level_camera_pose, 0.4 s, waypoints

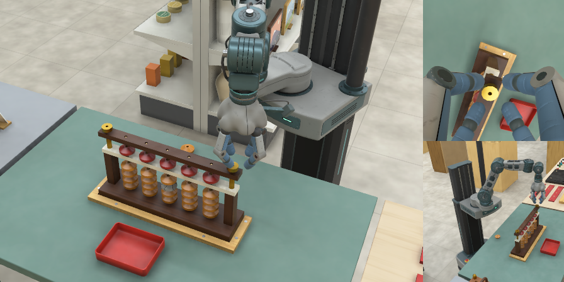R 75 788 936, 0 100 0, -77 0 -64, 40, tips 0 -30 157, 29 0 158, 0 29 158, -29 0 157. Base. Camera 1044, 1 62 78, 100 -1 0
R519697484500600500423500436040t500500500i500500500m500500500r500500500 B500500500

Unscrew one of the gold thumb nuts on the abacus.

R517698485500600500401500512040
